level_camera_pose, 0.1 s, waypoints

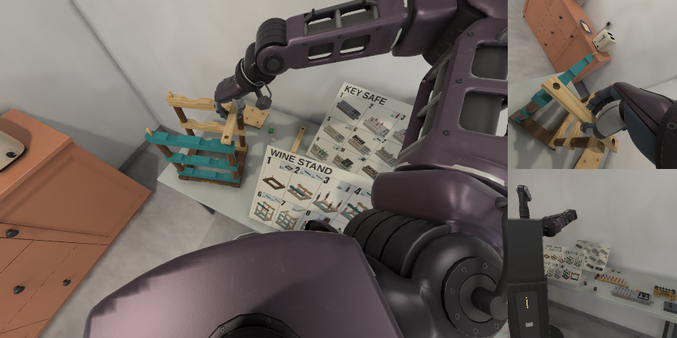R -59 341 340, 3 99 14, -99 1 14, 19, tips 12 23 105, 20 55 105, 5 55 105, -8 36 47, -18 35 43. Base. Camera 642, 0 89 45, 100 0 0
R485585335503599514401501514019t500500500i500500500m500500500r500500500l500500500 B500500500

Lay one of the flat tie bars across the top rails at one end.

R485587335502599514401501514005t501514497i499493498m500493498l501499500
